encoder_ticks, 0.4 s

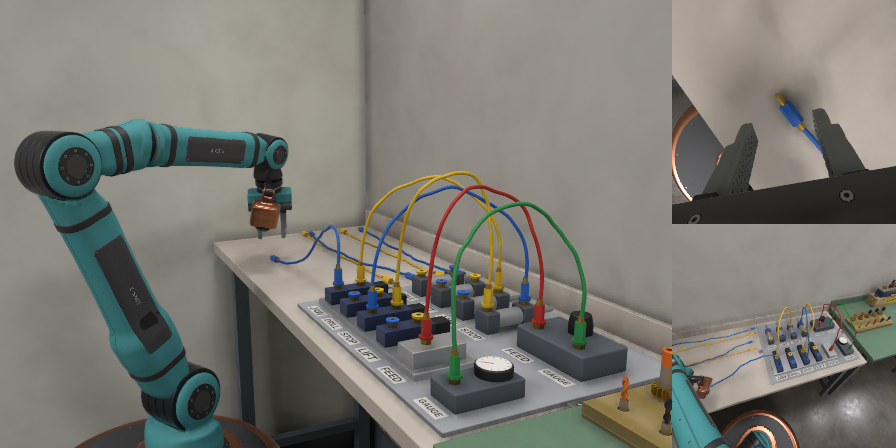R joints -53 -27 125 8 74 136, 247 299 77, -1 20 -98, 100 10 1, 50. Camera 443 -1340 453, -2 98 -21, 100 1 -2
1441,1737,3471,2137,2886,3596,50

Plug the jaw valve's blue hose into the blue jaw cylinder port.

1555,1746,3519,2285,2875,3209,24
